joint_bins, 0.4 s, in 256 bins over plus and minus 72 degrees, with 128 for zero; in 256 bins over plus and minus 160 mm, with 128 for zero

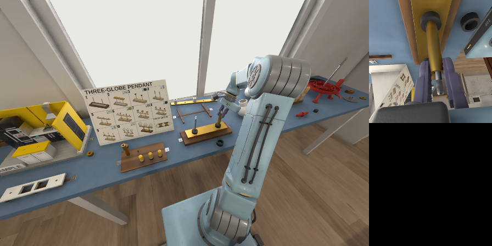R joints 43 26 14 95 -15 92 13, 464 -199 990, -11 41 -90, -97 -25 0, 16. Torso joints 437. Base. Camera 18 158 1429, 69 -23 -69, -32 -95 0

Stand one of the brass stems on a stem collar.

128 128 128 128 128 128 128 96 128 128 128 128
